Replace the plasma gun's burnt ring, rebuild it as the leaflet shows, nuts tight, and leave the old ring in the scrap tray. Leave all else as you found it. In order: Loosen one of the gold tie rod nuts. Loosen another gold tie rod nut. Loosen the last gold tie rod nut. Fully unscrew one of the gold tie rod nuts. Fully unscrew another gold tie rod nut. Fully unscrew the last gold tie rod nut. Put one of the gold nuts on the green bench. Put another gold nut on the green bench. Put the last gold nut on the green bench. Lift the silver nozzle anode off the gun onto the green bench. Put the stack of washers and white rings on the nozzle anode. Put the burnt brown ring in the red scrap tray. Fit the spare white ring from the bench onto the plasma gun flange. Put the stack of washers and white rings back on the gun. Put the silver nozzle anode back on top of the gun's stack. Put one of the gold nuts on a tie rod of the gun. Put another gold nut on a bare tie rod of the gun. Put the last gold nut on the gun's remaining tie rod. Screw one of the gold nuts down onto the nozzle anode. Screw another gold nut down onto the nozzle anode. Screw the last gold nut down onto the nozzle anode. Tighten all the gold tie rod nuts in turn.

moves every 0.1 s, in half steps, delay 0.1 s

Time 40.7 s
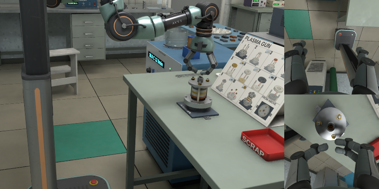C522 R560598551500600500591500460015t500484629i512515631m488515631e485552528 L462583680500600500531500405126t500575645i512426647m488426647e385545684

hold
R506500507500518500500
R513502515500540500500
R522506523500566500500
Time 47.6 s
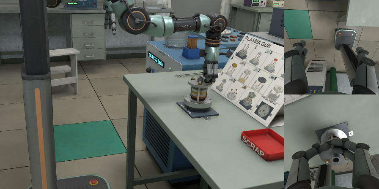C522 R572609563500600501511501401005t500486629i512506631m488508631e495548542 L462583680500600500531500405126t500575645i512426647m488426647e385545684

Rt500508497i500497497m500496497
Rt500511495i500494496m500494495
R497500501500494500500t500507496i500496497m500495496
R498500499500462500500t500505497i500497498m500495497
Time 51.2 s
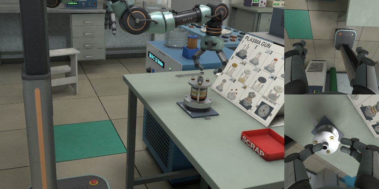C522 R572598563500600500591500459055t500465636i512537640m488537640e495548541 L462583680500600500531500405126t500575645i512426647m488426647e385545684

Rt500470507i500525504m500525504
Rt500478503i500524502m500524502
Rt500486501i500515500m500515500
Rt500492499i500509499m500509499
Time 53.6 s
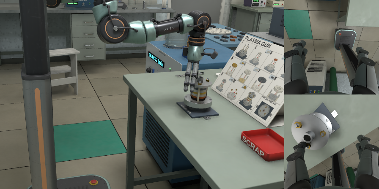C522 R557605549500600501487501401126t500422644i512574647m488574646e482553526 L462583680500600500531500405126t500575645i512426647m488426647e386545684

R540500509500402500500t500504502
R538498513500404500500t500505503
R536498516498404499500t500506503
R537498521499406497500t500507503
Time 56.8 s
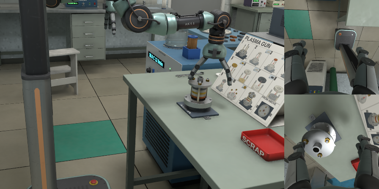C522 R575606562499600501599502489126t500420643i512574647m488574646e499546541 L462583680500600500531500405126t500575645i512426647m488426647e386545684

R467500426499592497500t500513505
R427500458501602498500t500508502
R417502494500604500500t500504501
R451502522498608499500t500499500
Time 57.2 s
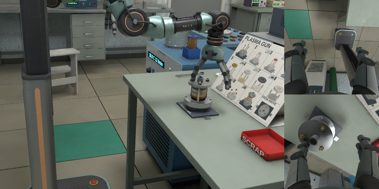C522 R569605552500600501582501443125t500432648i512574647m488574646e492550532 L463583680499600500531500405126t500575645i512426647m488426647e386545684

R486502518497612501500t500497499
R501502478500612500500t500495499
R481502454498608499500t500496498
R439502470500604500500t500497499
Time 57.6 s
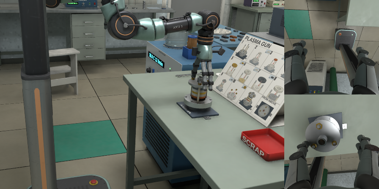C522 R563605551500600501504501400126t500428647i512574647m488574646e485552527 L462584681500600499531500405126t500575645i512426647m488426647e386545684

R425500491500580500500t500498499
R470498498498504499500
R520500500499438502500
R541502505498408504500
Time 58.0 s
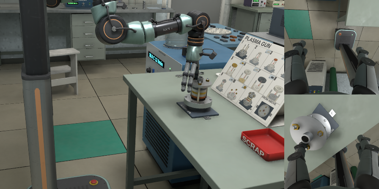C522 R555605548501600501474501404126t500422644i512574647m488574646e480553525 L462583680500600500531500405126t500575645i512426647m488426647e385545684

R543500506499404502500t500504502
R540498509500402500500t500505502
R536498512500402500500t500505502
R534498517498402499500
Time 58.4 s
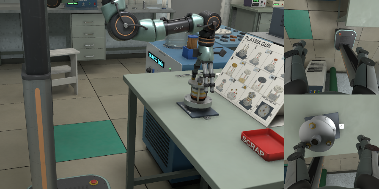C522 R565606551500600501540501409126t500422644i512574647m488574646e489551530 L463583681499600500531500405126t500575645i512426647m488426647e385545684

R536498523499400497500t500507503
R536500527501404498500t500508503
R535500533500404500500t500509504
R531498543499402497500t500510504
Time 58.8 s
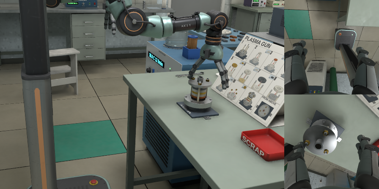C522 R572606557499600501590501457126t500421644i512574647m488574646e497547538 L462583681500600500531500405126t500575645i512426647m488426647e385545684

R524498530499428497500t500511504
R508498473499506497500t500512505
R498498431501564498500t500512505
R494498445501552498500t500509503
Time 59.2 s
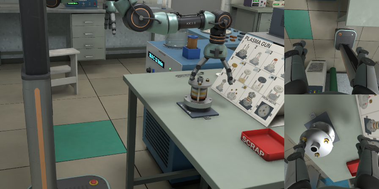C522 R575605557499600500597501478126t500427646i512574647m488574646e498546536 L462583681500600500531500405126t500575645i512426647m488426647e386545684

Rt500505502
R497500497t500503501
Rt500502501
R487502499498512499500t500501500
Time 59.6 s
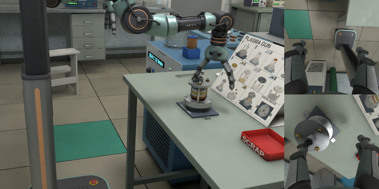C522 R575605552499600501593501463126t500430648i512574647m488574646e498546534 L462583680500600500531500405126t500575645i512426647m488426647e385545684

R447502496500550500500t500499500
R418502498501584498500t500497499
R437502513499602497500t500496498
R474502523500610500500t500496498
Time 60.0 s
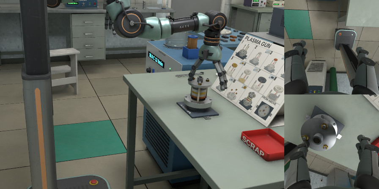C522 R566605552500600501575501433126t500430648i512574647m488574646e489551531 L463583680499600500531500405126t500575645i512426647m488426647e386545684

R496500494500610500500t500497499
R493500457499610502500t500497499
R456498461499608502500
R421500484500598500500
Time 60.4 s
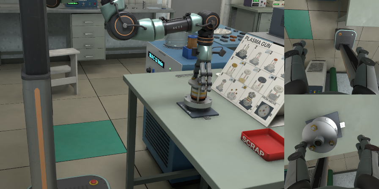C522 R562605551500600500502500400126t500425645i512574647m488574646e486552528 L462584681500600500531500405126t500575645i512426647m488426647e386545684

R449498497500536500500
R503498499500460500500
R538500504499416502500t500503502
R543502506499406502500t500505502
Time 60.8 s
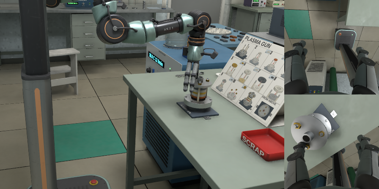C522 R556605549501600501483501401126t500421644i512574647m488574646e482553525 L462583680500600500531500405126t500575645i512426647m488426647e386545684

R542500508500402500500t500506502
R539500511500402500500t500506502
R535498516498402499500
R535498520498400499500t500507503
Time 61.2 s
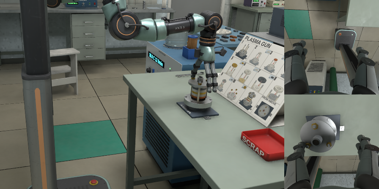C522 R566606552499600501550501414126t500421644i512574647m488574646e490550531 L462583681500600500531500405126t500575645i512426647m488426647e385544684

R535500525499404497500t500508504
R536500532501404498500t500509504
R535498540499404497500t500510504
R531498544499408497500t500511504
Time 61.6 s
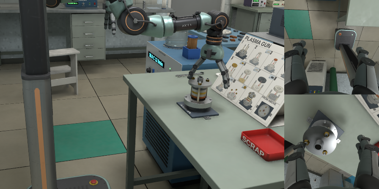C522 R572606557499600501591501458126t500421644i512574647m488574646e496548537 L462583681500600500531500405126t500575645i512426647m488426647e385545684

R516498498501472498500t500512504
R498498440501554498500t500512504
R460498434499598497500t500509503
R418500463498604499500t500502501
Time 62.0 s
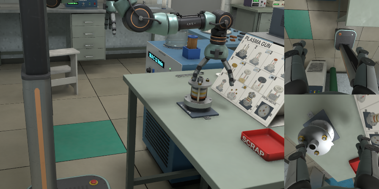C522 R575605556499600501597501475126t500429647i512574647m488574646e498546537 L462584681500600500531500405126t500575645i512426647m488426647e386545684

R423502501500604500500t500499500
R462502527500608500500t500496499
R490502513498612499500t500496499
R499500469498612499500t500495499
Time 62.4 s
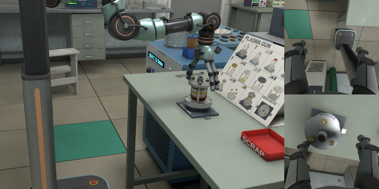C522 R563605555500600501541501409126t500430647i512574647m488574646e487552532 L462583680500600500531500405126t500575645i512426647m488426647e386545684

R473500453500610500500t500496498
R432502476500606500500t500498499
R432500496500564500500
R483498499500488500500
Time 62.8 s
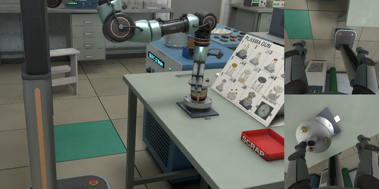C522 R555606549500600501465501407126t500424645i512574647m488574646e477554524 L463583680499600500531500405126t500575645i512426647m488426647e385545684

R529498500499430502500t500502501
R542500504499406502500
R542500508499402502500t500505502
R540498509500402500500t500505502
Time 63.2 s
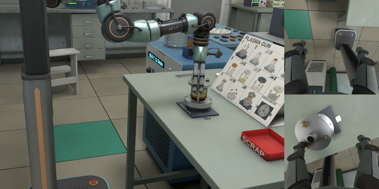C522 R561606550500600501511501401126t500422644i512574647m488574646e486552528 L463583681499600500531500405126t500575645i512426647m488426647e386545684

R534498513500404500500t500506502
R534500517498402499500
R536500523499402497500t500508503
R538500528501402498500t500509504
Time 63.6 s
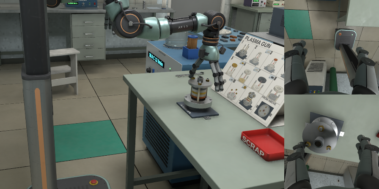C522 R569605554499600501572501431126t500421643i512574647m488574646e493549534 L462583681500600500531500405126t500575645i512426647m488426647e385544684

R536500536500404500500
R532498545499404497500t500510505
R521498521t500512505
R505498459499524497500
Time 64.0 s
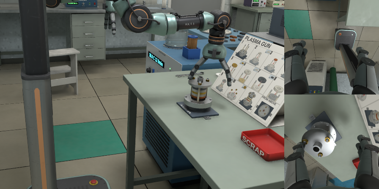C522 R575606562499600500600501492126t500420643i512574647m488574646e499546541 L462583680500600500531500405126t500575645i512426647m488426647e386545684

R476498430501584498500t500513505
R432500452501602498500
R416502487500602500500t500504501
R442504516500608500500t500501500
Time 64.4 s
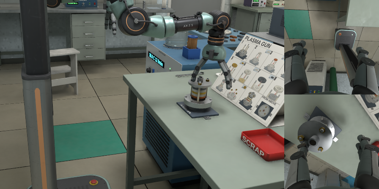C522 R567605552500600501579501439124t500433649i512574647m488574646e489551531 L463583680499600500531500405126t500575645i512426647m488426647e385545684

R479502521498612499500t500497499
R499502488498612499500t500496499
R489502456499610502500t500495498
R448502464499608502500t500497499
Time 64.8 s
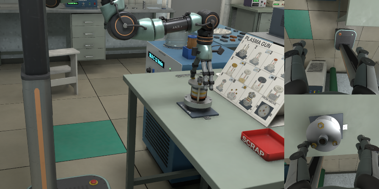C522 R563605552500600501508501400126t500429647i512574647m488574646e486552528 L462584681500600500531500405126t500575645i512426647m488426647e386545684

R423500490500590500500t500498499
R460500497498520499500t500499500
R512500499498448499500
R538500504499410502500
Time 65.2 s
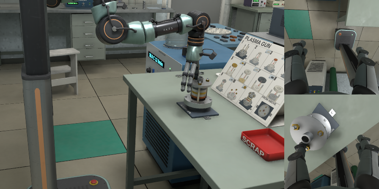C522 R555605548501600500470501405126t500423645i512574647m488574646e480554525 L462583680500600500531500405126t500575645i512426647m488426647e385545684

R541500507499402502500
R538500508499402502500t500504501
R536498512500402500500t500505501
R533498515500404500500t500506502
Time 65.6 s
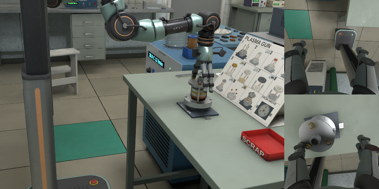C522 R565606551500600501538501408126t500421644i512574647m488574646e489551530 L463584681499600500531500405126t500575645i512426647m488426647e385544684

R535498520498402499500t500507503
R539498526499402497500t500508503
R539500535501402498500t500509504
R533500543501404498500
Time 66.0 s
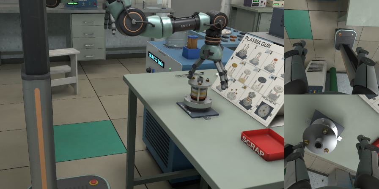C522 R572606556499600501589501454126t500421643i512574647m488574646e496547537 L462583680500600500531500405126t500575645i512426647m488426647e385545684

R528498541501420498500t500510504
R511496490499490497500t500510504
R489496436499566497500t500510504
R446500439501598498500
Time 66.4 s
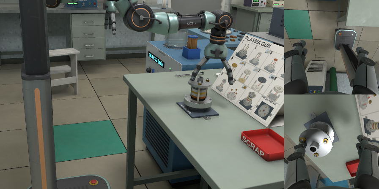C522 R576606560499600500599501487126t500426646i512574647m488574646e499546540 L462583680500600500531500405126t500575645i512426647m488426647e386545684

R415500470501602498500
R428502505500608500500t500501501
R469502525499610502500t500498500
R496502505499612502500t500497499
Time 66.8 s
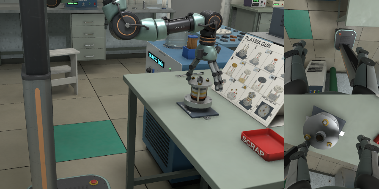C522 R563605552500600501564501423125t500432648i512574647m488574646e487552531 L462583680500600500531500405126t500575645i512426647m488426647e385544684

R499502462498608499500t500496498
R497500453498576499500t500496498
R496500474500530500500
hold
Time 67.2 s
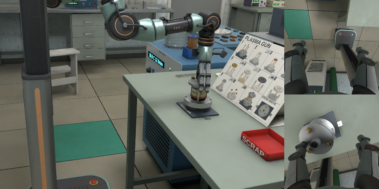C522 R563605549500600501494501400126t500425645i512574647m488574646e486551527 L462583681500600500531500405126t500575645i512426647m488426647e386545684

hold
hold
hold
hold
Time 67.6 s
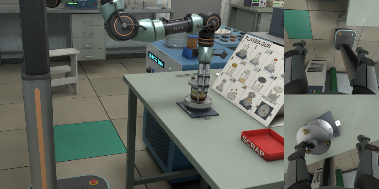C522 R563606548500600501493501400126t500425645i512574647m488574646e486551526 L462583680500600500531500405126t500575645i512426647m488426647e386545684

R497500501
hold
hold
hold
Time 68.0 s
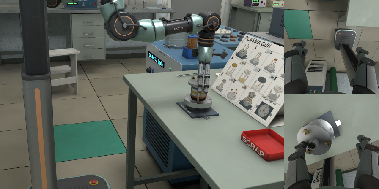C522 R563606548500600501493501400126t500425645i512574647m488574646e486552527 L462583680500600500531500405126t500575645i512426647m488426647e386545684

R457498503500542500500
R421498506500580500500
R446500502498536499500
R505500498497458501500
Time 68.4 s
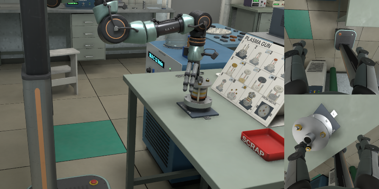C522 R553605549501600501464501407126t500423644i512574647m488574646e477554524 L462583680500600500531500405126t500575645i512426647m488426647e385545684

R538500498499416502500
R546500501499406502500t500504502
R545500507500406500500t500505502
R541498512500404500500
